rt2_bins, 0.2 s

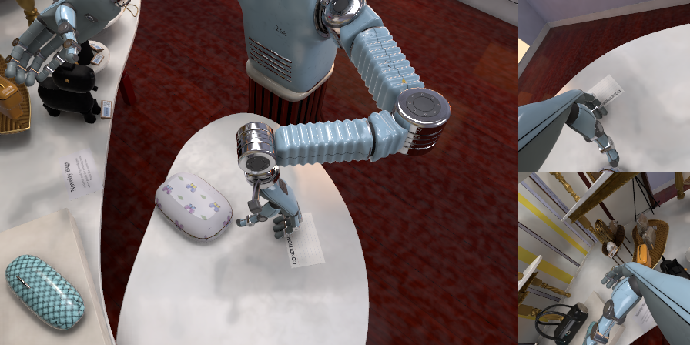R 635 -59 379, 75 62 -23, 50 -76 -42, 108, tips 16 23 126, 25 155 127, 7 155 127, -11 156 122, -28 156 103. L 480 303 46, 51 -35 -79, 60 -52 61, 88, tips 16 -37 127, 25 -141 127, 6 -141 127, -11 -143 122, -28 -145 106. Camera 805 550 842, -44 -36 -82, -66 75 3

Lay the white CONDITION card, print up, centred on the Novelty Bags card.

0 128 128 128 128 128 128 0 128 128 128 128 128 128 128 128 128 128 128 128 128 128 128 126 130 126 128 128 128 47 128 128 128 128 128 128 128 128 128 128 128 128 128 128 128
